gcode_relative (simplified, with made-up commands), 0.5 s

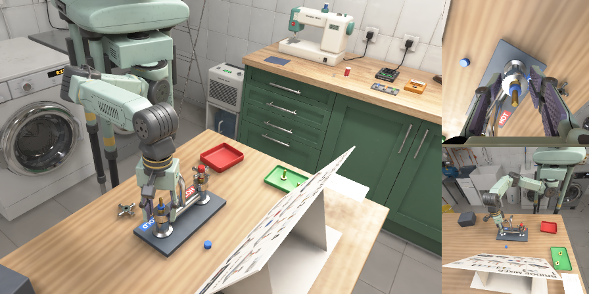R 758 -242 88, 1 -1 -100, -69 -72 0, 47. Base. Camera 1291 -498 681, -65 52 -56, 59 80 6

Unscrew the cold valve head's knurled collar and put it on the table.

G91 G1 X-6.2 Y-1.0 Z-0.5 A0.7 B0.0 C-61.4 S46.9
